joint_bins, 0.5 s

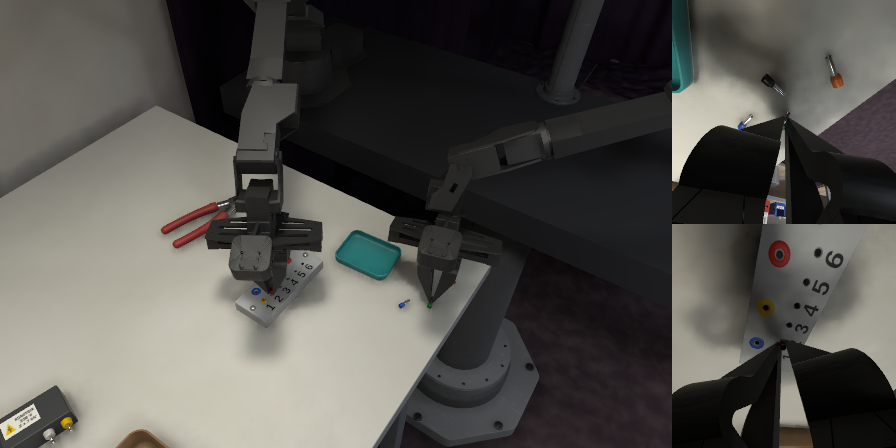R joints 33 41 71 0 56 0, 528 -163 837, 17 12 -98, -55 84 1, 5. L joints 60 46 67 -23 64 85, 395 28 817, 34 10 -93, -27 96 1, 2. Camera 846 181 1433, -57 -41 -71, -58 82 -1

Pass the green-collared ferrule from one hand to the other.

128 129 128 128 127 128 0 128 128 128 128 128 128 0
